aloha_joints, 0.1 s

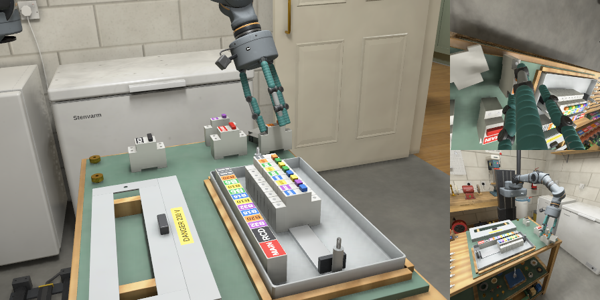R joints -5 -1 74 45 -49 68 -58, 771 -60 92, 17 -41 -90, 84 -41 35, 53. Torso joints 873. Base. Camera 438 -927 428, 22 89 -40, 97 -25 -5
[-0.082, -0.015, 1.287, 0.779, -0.853, 1.178, -1.014, 0.42, 0.873, 0.000, 0.000, 0.000]

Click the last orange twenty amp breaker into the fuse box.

[-0.070, -0.013, 1.185, 0.840, -0.852, 1.212, -1.059, 0.34, 0.873, 0.000, 0.000, 0.000]
